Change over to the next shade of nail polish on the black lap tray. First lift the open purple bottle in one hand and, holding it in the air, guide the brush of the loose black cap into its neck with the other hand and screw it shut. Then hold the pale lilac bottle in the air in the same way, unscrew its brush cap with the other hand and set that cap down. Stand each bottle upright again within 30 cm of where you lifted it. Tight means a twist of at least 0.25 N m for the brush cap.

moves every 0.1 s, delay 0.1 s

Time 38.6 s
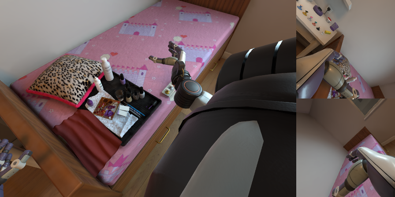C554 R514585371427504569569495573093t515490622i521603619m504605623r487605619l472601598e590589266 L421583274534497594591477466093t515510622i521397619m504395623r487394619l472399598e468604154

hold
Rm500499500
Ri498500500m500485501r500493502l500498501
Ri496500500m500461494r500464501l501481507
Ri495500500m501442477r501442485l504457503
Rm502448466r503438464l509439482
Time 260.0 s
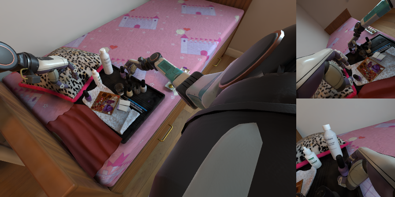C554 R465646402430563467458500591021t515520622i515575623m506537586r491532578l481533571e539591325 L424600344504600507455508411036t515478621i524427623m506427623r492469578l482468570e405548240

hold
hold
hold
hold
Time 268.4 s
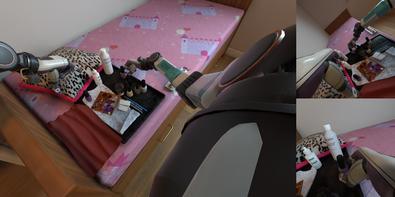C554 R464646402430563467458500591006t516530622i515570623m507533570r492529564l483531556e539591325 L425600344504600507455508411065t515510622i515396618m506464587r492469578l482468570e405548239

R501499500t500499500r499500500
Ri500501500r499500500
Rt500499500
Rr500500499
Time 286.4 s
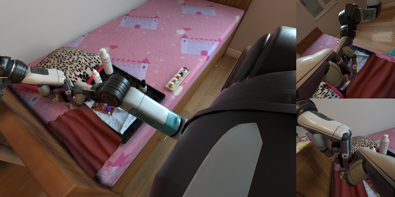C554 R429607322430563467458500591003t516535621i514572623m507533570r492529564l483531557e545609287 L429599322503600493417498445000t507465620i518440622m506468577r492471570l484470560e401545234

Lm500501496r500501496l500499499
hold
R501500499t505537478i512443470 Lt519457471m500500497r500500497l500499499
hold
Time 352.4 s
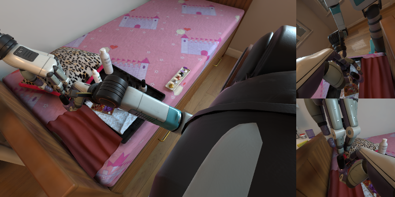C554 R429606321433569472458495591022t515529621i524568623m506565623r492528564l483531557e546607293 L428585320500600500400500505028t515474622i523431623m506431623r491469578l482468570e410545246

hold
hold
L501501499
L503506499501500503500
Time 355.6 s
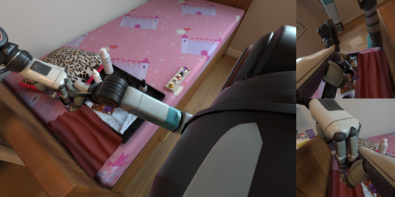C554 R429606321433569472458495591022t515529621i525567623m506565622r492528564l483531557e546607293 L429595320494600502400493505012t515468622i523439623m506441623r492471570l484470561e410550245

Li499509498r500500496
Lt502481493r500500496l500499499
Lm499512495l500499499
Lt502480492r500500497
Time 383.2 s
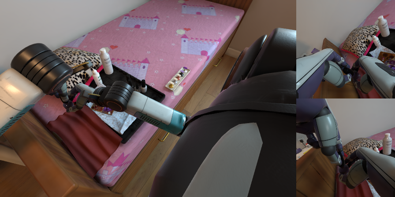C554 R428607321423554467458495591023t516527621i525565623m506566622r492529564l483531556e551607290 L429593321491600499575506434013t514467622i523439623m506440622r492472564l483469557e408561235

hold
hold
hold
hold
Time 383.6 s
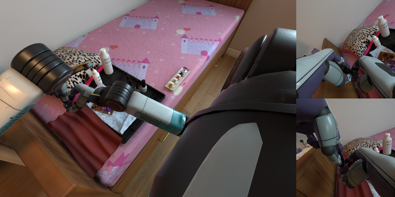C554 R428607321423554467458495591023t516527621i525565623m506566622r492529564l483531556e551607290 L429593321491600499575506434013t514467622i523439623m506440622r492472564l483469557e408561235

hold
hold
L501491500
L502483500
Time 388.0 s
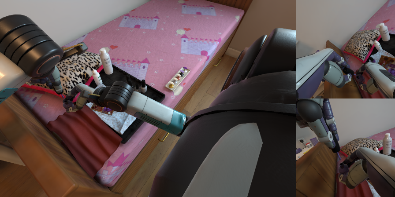C554 R428607321422554467458495591023t516527622i524565623m506565622r492529564l483531556e551607289 L430581321491600500575507434013t515467622i523439623m506440622r492472564l483469557e405551238

hold
hold
hold
hold
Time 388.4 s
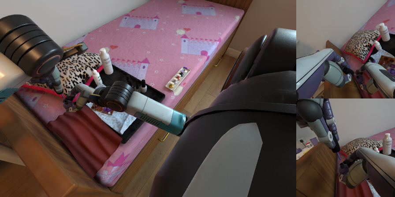C554 R428607321422554467458495591023t516527622i524565623m506565622r492529564l483531556e551607289 L430581321491600500575507434013t515467622i523439623m506440622r492472564l483469557e405551238

hold
hold
hold
hold
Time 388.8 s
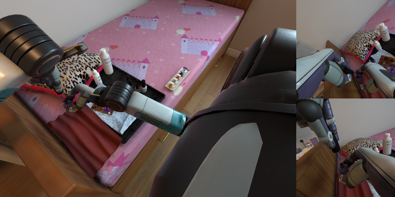C554 R428607321422554467458495591023t516527622i524565623m506565622r492529564l483531556e551607289 L430581321491600500575507434013t515467622i523439623m506440622r492472564l483469557e405551238

hold
hold
hold
hold
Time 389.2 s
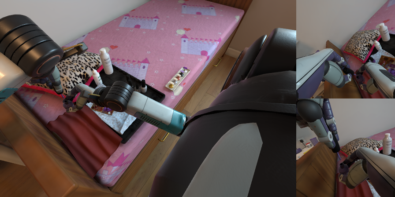C554 R428607321422554467458495591023t516527622i524565623m506565622r492529564l483531556e551607289 L430581321491600500575507434013t515467622i523439623m506440622r492472564l483469557e405551238

hold
hold
hold
hold
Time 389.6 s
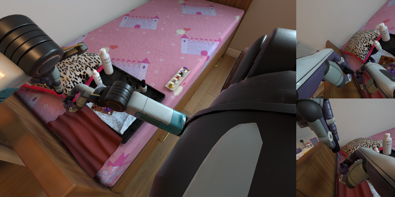C554 R428607321422554467458495591023t516527622i524565623m506565622r492529564l483531556e551607289 L430581321491600500575507434013t515467622i523439623m506440622r492472564l483469557e405551238

hold
hold
hold
hold
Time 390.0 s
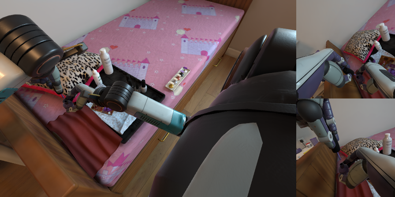C554 R428607321422554467458495591023t516527622i524565623m506565622r492529564l483531556e551607289 L430581321491600500575507434013t515467622i523439623m506440622r492472564l483469557e405551238

hold
hold
hold
hold
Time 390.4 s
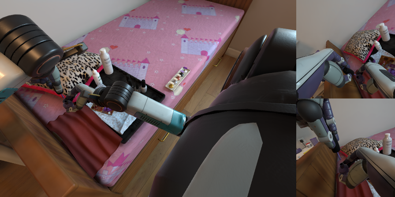C554 R428607321422554467458495591023t516527622i524565623m506565622r492529564l483531556e551607289 L430581321491600500575507434013t515467622i523439623m506440622r492472564l483469557e405551238

hold
hold
hold
hold
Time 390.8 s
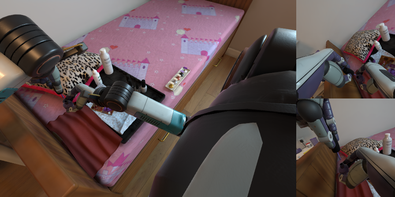C554 R428607321422554467458495591023t516527622i524565623m506565622r492529564l483531556e551607289 L430581321491600500575507434013t515467622i523439623m506440622r492472564l483469557e405551238

hold
hold
hold
hold
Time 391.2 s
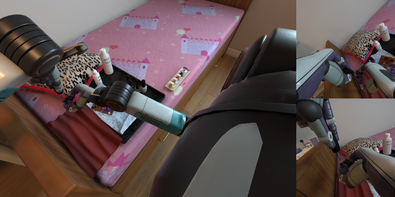C554 R428607321422554467458495591023t516527622i524565623m506565622r492529564l483531556e551607289 L430581321491600500575507434013t515467622i523439623m506440622r492472564l483469557e405551238

hold
hold
hold
hold
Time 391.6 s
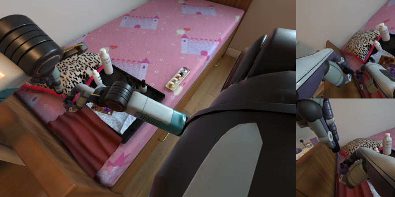C554 R428607321422554467458495591023t516527622i524565623m506565622r492529564l483531556e551607289 L430581321491600500575507434013t515467622i523439623m506440622r492472564l483469557e405551238

hold
hold
hold
hold
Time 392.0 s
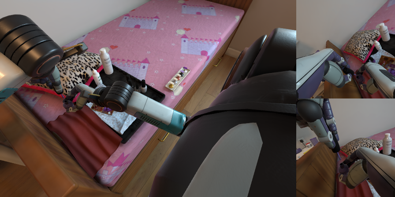C554 R428607321422554467458495591023t516527622i524565623m506565622r492529564l483531556e551607289 L430581321491600500575507434013t515467622i523439623m506440622r492472564l483469557e405551238

Lt502484494i499508498
hold
hold
R511501505 L501502505499504499500
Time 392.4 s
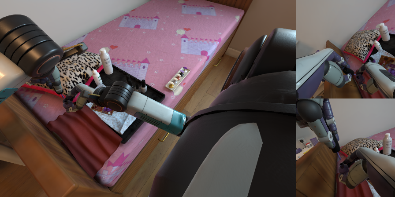C554 R428607321422554467458495591023t516527622i524565623m506565622r492529564l483531556e551607289 L430581321491600500575507434012t515467622i524439623m506440622r492472564l483469557e405551238

R521503513 L501504511499508497500
R523504525 L502505514500509497500
R520504534500500499500 L501505514500509497500
R518505540 L501505513499510497500
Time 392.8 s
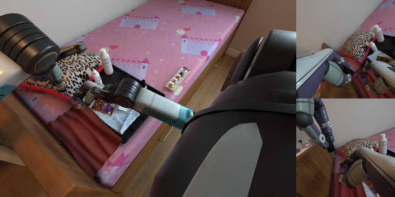C554 R435608327422554467458495591023t516527622i524565623m506565622r492529564l483531556e558604294 L430583325494600500569504428012t515467622i524439623m506440622r492472564l483469557e406552238

R516504543501500499500 L501505513500510497500
R516504545 L500505514500510496500
R516504545500500499500 L500505514500509496500
R516504544500500499500 L501504513500509497500
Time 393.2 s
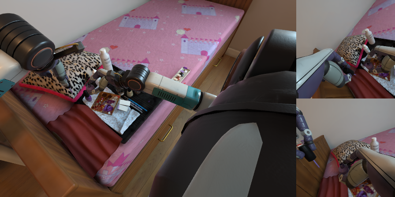C554 R443610346423556468458495591023t516527622i524565623m506565622r492529564l483531556e566595308 L431585331499600499557500418012t515467622i524439623m506440622r492472564l483469557e406552239

R516504544500500499500 L501504513500510497500
R516505544500500499500 L501505514500510497500
R515504545501500499500 L501506514499509497500
R516504545501500498500 L501505513499509497500
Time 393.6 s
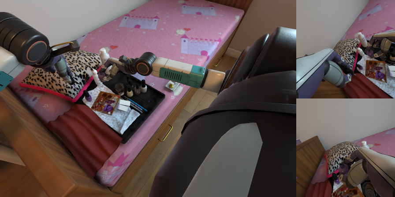C554 R450613366424556467458496590023t516527622i524565623m506565622r492529564l483531556e570581323 L431587337503600498544497410012t515467622i524439623m506440622r492472564l483469557e408552241

R517504546500501498500 L501504513500510497500
R516504546500501499500 L501505513500510496500
R516506544 L501505514500509496500
R514514540501500499500 L501505514500509497500
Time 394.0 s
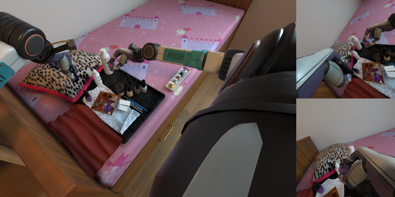C554 R457615386425558468458496591023t516527622i524565623m506565622r492529564l483531556e567573332 L432590343508600496530493405012t515467622i524439623m506440622r492472564l483469557e410553244

R512523534 L501505513500510497500e507497511
R508533521 L501505513499509497500e506493510
R504539510 L501504512499508498500e507492511
R501536503 L501503510500507498500e506493509
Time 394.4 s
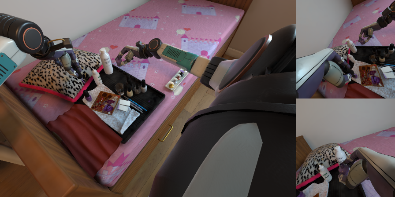C554 R462625401426559468458496591023t516527622i524565623m506565622r492529564l483531556e556581331 L433592349512599493516491402012t515467622i524439623m506440622r492472564l483469557e414551248

R500530500t504526490m499490497 L501502508501506498500t503483494i498509498e505494507
R500523500 L500502507500505498500t503484494i498508498e505494506
R501517500 L501502507500505498500e506494507
R501514500 L501502506500504499500e506495507
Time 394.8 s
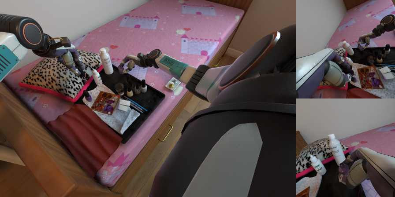C554 R462639402426559468458496591023t516527622i524565623m506565623r492529564l483531556e546587328 L433594353515599491506491401012t515467622i523439623m506440622r492472564l483469557e416548252

R500511500 L501502505500504499500e506496507
R500506500 L500501503e504497504
R500502500
hold
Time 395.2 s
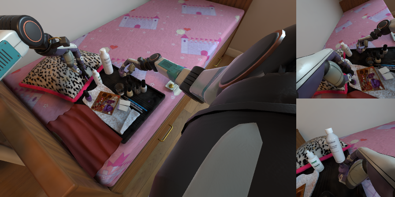C554 R462644402426559468458496591023t516527622i524565623m506565623r492529564l483531556e541588328 L433595356516598490500490400013t515467622i523439623m506440622r492472564l483469557e419546254

hold
hold
hold
hold
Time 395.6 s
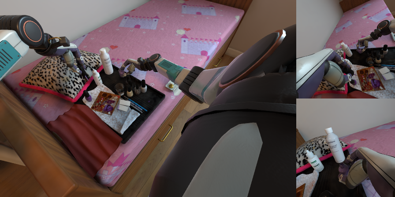C554 R462644402426559468458496591023t516527622i524565623m506565623r492529564l483531556e541588328 L433595356516598490500490400013t515467622i523439623m506440622r492472564l483469557e419546255

hold
hold
hold
hold
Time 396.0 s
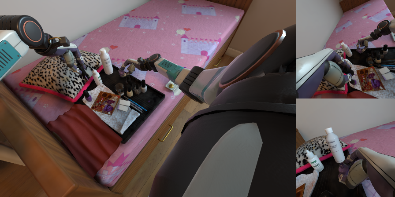C554 R462644402426559468458496591023t516527622i524565623m506565623r492529564l483531556e541588328 L433595356516598490500490400013t515467622i523439623m506440622r492472564l483469557e419546255

hold
hold
hold
hold
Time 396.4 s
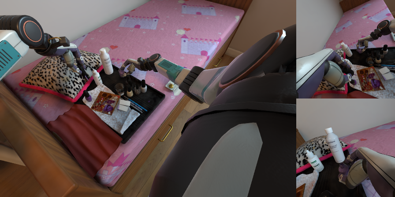C554 R462644402426559468458496591023t516527622i524565623m506565623r492529564l483531556e541588328 L433595356516598490500490400013t515467622i523439623m506440622r492472564l483469557e419546255

Rt502526490
hold
hold
hold
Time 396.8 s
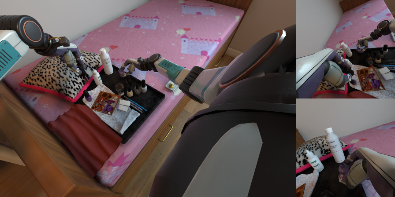C554 R462644402426559468458496591023t516527622i524565623m506565623r492529564l483531556e541588328 L433595356516598490500490400013t515467622i523439623m506440622r492472564l483469557e419546255

hold
hold
hold
hold
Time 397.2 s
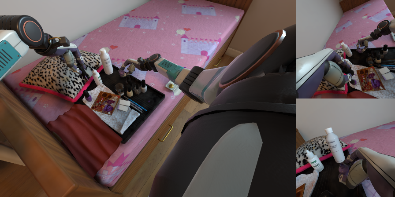C554 R462644402426559468458496591023t515527622i524565623m506565623r492529564l483531556e541588328 L433595356516598490500490400013t515467622i523439623m506440622r492472564l483469557e419546255

hold
hold
hold
hold
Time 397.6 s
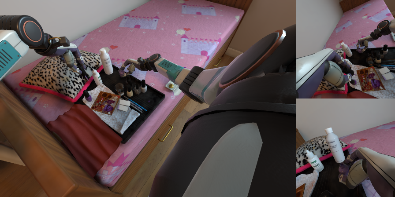C554 R462644402426559468458496591023t515527622i524565623m506565623r492529564l483531556e541588328 L433595356516598490500490400013t515467622i523439623m506440622r492472564l483469557e419546255

hold
hold
hold
hold
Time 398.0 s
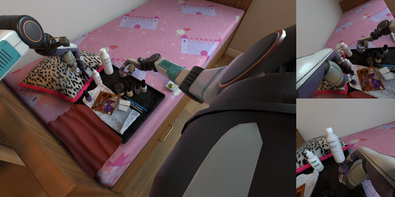C554 R462644402426559468458496591023t515527622i524565623m506565623r492529564l483531556e541588328 L433595356516598490500490400013t515467622i523439623m506440622r492472564l483469557e419546255

hold
hold
hold
hold
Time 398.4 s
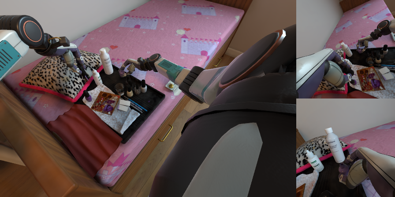C554 R462644402426559468458496591023t515527622i524565623m506565623r492529564l483531556e541588328 L433595356516598490500490400013t515467622i523439623m506440622r492472564l483469557e419546255

hold
hold
hold
hold
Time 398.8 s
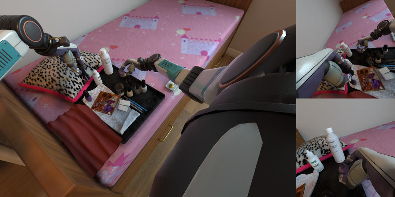C554 R462644402426559468458496591023t515527622i524565623m506565623r492529564l483531556e541588328 L433595356516598490500490400013t515467622i523439623m506440622r492472564l483469557e419546255

hold
hold
hold
hold
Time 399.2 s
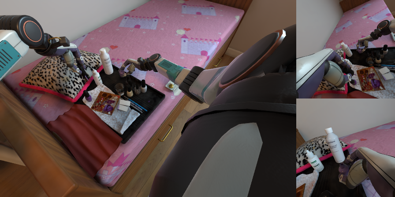C554 R462644402426559468458496591023t515527622i524565623m506565623r492529564l483531556e541588328 L433595356516598490500490400013t515467622i523439623m506440622r492472564l483469557e419546255

hold
R501501500
R501502500
R500502499
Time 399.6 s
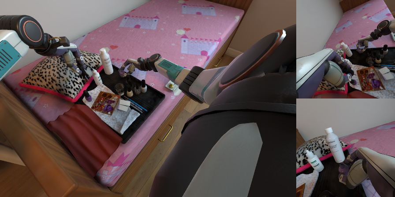C554 R462645402426559468458496591023t515527622i524565623m506565623r492529564l483531556e541588328 L433595356516598490500490400013t515467622i523439623m506440622r492472564l483469557e419546255

R500502499
R500503500
R500502500
R500502500
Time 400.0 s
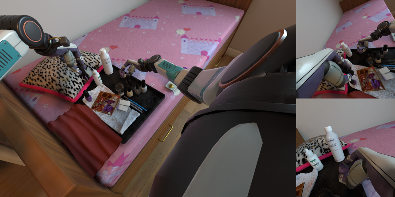C554 R462646402426559468458496591023t515527622i524565623m506565623r492529564l483531556e540588328 L433595356516598490500490400013t515467622i523439623m506440622r492472564l483469557e418546255

R501503499500500499500
R500502499
R501503499
R501505499
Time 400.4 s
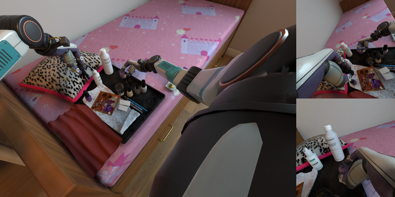C554 R462647402426560468458496591023t516527622i524565623m506565623r492529564l483531556e539588328 L433595356516598490500490400013t515467622i523439623m506440622r492472564l483469557e419546255

R500499500
R500499499
hold
hold
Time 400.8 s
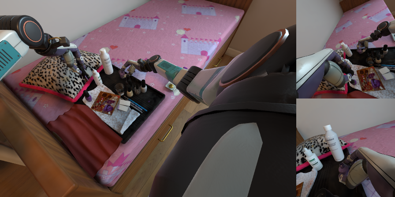C554 R462647402426560468458497591023t516527622i524565623m506565623r492529564l483531556e539588328 L433595356516598490500490400013t515467622i523439623m506440622r492472564l483469557e419546254

hold
hold
Rt502520494i498487497m500492497
Rt501507498i499496499m500497499r500500499
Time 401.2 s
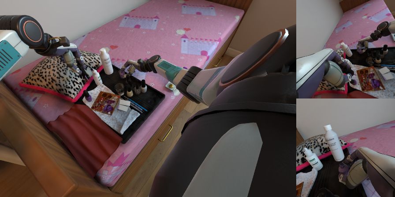C554 R462647402426560468458497591023t516527622i524565623m506565623r492529564l483531556e539588328 L433595356516598490500490400013t515467622i523439623m506440622r492472564l483469557e419546255

Rt500499500i500501500m500501500r500500501
R501499500r499500500
Ri500501500m500501500r500500499
Rt499500500m500501500r500500499 Lt502484494i499508498m500504498
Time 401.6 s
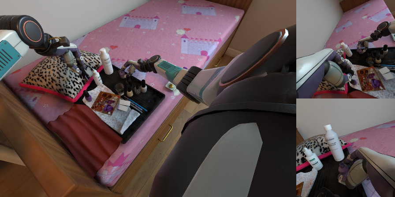C554 R462647402426560468458497591027t517525622i525567623m506567623r492529564l483531557e539588328 L433595356516598490500490400013t515467622i523439623m506440622r492472564l483469557e419546255

Rt500498500i500503500m500503500
Rt499494500i500508500m500507500r500500503l500500504
Rt499492500i499509500m500508500r499501506
Rt499495500l500500509
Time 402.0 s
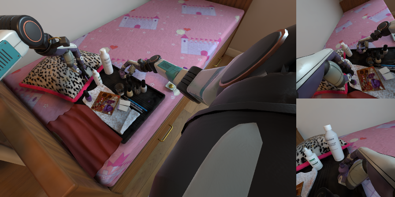C554 R463647402426560468458497591032t516523622i525570623m506570623r493529565l483531557e539588328 L433595356516598490500490400013t514467622i524439623m507440622r492472564l483469557e419546255

Rt499499500i499502500l500499507
Rr500500506l500501508
Rr500500505
Rr500501504l500502504
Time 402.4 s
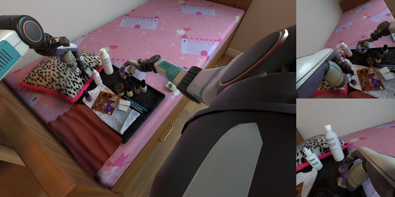C554 R463647402426560468458497591043t515518622i524576623m506576623r492530572l482530565e539588328 L433595356516598490500490400013t514467622i524439623m507440622r492472564l483469557e419546255

Rr499501502
Rr499501502l500501502
hold
hold
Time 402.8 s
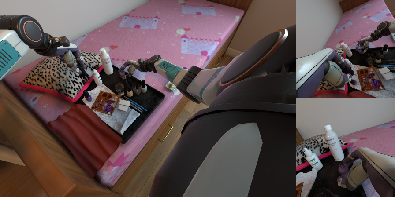C554 R462647402426560468458496591042t515519622i523576623m506576623r491531577l482532569e539588328 L433595356516598490500490400013t514467622i524439623m507440622r492472564l483469557e419546255

R501498500
R506491502
R511485504
R513481505
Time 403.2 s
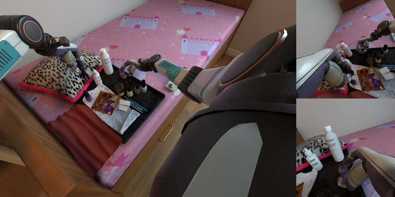C554 R464645402426560468458497591042t515519622i523576623m506576623r491531578l481532570e541588328 L433595356516598490500490400013t514467622i524439623m507440622r492472564l483469557e419546255

R513481505
R512482505
R510485504
R506491503
